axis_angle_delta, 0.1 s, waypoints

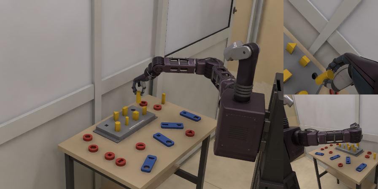R 537 -427 129, -1 -1 -100, 95 -31 0, 17, tips 13 24 104, 20 55 105, 5 53 105, -8 36 47, -18 35 43. Base. Camera 111 1399 1051, 20 -87 -44, -97 -24 5

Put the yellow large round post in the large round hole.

position: 2.0 -0.1 -2.1; rotation: -0.22 -0.12 -0.97 4.0; gripper: 0.2; thumb: 0.1 1.4 -0.4; index: -0.1 -0.6 -0.2; middle: 0.1 -0.7 -0.3; ring: 0.0 0.0 0.0; little: 0.1 -0.1 0.1
base: 0.0 0.0 0.0
